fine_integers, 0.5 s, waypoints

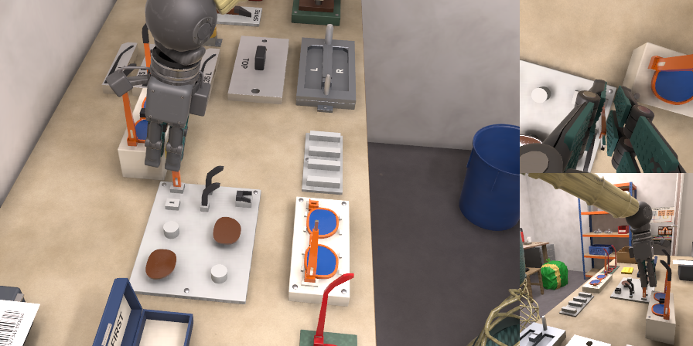R 849 122 83, 17 3 -98, 14 -99 -1, 13. Camera 566 748 684, 16 -71 -69, -97 -24 2
84939,12227,8283,-31049,-2168,-2693,1298

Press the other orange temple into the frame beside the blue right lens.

84951,12198,8337,-31038,-2167,-2726,1
